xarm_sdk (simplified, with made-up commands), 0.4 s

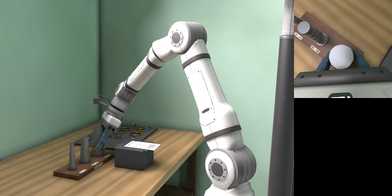R 581 -155 61, 38 33 -87, 66 -76 0, 58. Base. Camera -77 1003 465, 36 -92 -17, -93 -37 2
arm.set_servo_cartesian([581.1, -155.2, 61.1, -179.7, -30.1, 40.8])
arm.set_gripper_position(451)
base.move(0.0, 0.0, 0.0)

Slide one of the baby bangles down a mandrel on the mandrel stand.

arm.set_servo_cartesian([579.7, -155.8, 50.6, -179.8, -31.5, 40.9])
arm.set_gripper_position(390)
base.move(0.2, 0.0, 0.0)
